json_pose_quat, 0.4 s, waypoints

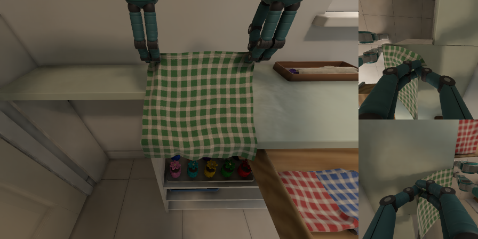R 497 -161 943, 9 0 -100, -100 1 -9, 0, tips 0 -4 142, 12 4 144, -12 6 144. L 499 59 941, 8 0 -100, 100 -1 8, 0, tips 0 2 142, 12 -2 144, -12 -3 144. Base. Head 0 44. Camera 190 0 1045, 72 0 -69, 0 -100 0
{"right": {"position": [0.497, -0.161, 0.943], "rotation": [0.032, -0.702, 0.710, -0.034], "gripper": 0.000, "thumb": [0.000, -0.004, 0.142], "index": [0.012, 0.004, 0.144], "middle": [-0.012, 0.006, 0.144]}, "left": {"position": [0.499, 0.059, 0.941], "rotation": [0.028, 0.710, 0.703, 0.030], "gripper": 0.000, "thumb": [0.000, 0.002, 0.142], "index": [0.012, -0.002, 0.144], "middle": [-0.012, -0.003, 0.144]}, "base": [0.000, 0.000, 0.000], "head": [0.001, 0.767]}

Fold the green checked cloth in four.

{"right": {"position": [0.532, -0.163, 0.897], "rotation": [0.047, -0.701, 0.710, -0.050], "thumb": [0.000, 0.009, 0.135], "index": [0.012, -0.006, 0.139], "middle": [-0.012, -0.006, 0.139]}, "left": {"position": [0.535, 0.058, 0.894], "rotation": [0.043, 0.709, 0.702, 0.046], "thumb": [0.000, -0.011, 0.135], "index": [0.012, 0.009, 0.139], "middle": [-0.012, 0.006, 0.139]}}
